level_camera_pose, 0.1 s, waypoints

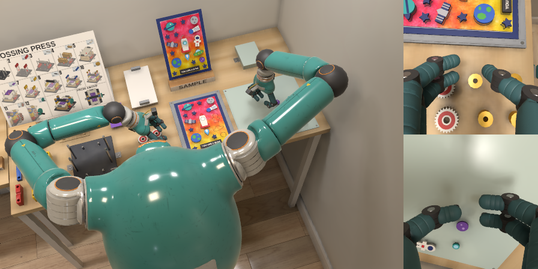R 175 1333 966, 2 100 -2, -64 2 77, 19, tips 0 -19 130, 12 17 130, -12 17 130. L -203 1308 820, 56 81 16, 27 1 -96, 26, tips 0 22 145, 12 -21 146, -12 -22 147. Base. Camera 1381, -4 85 53, 100 4 0
R544833491502600498436502577019t500500500i500500500m500500500 L449827455556581516527501404026t500500500i500500500m500500500 B500500500

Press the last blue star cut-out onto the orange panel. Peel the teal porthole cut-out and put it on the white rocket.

R551833495501600498443502582018t500501500i500499500 L453829457556581516528500404027i500499500 B501500500
